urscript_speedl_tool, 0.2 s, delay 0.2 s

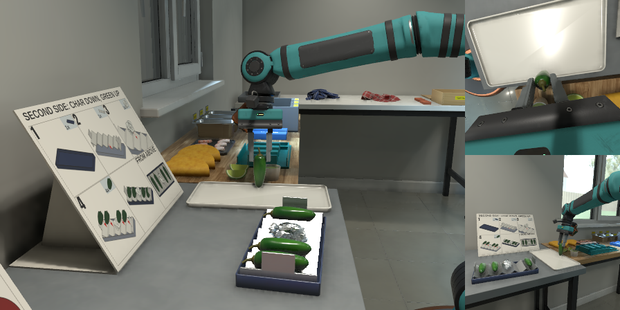R 68 275 1128, -1 97 -24, -100 0 7, 31. Camera 359, 0 23 97, 100 1 0

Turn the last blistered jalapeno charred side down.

speedl(in_tool([-0.030, -0.003, 0.032, -0.01, -0.61, 0.00]), a=5)
rq_move(185)
